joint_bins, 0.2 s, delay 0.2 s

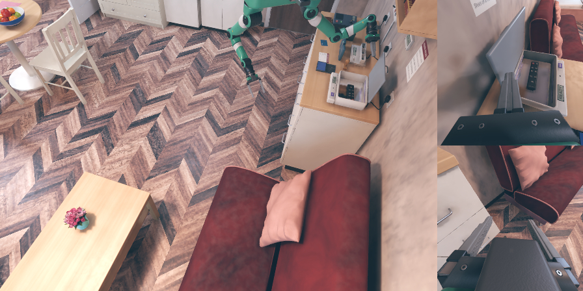R joints -12 -50 115 0 -12 12, 178 -161 840, 78 17 -60, 8 -98 -17, 80. L joints 76 45 80 -118 107 -58, 312 590 1128, 83 -19 -53, -22 -98 0, 0. Torso joints 341. Base. Camera 1517 -879 2269, -55 17 -82, 28 96 1

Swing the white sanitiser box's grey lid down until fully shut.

127 128 128 125 128 131 255 118 150 79 123 105 110 0 128 128 128 128
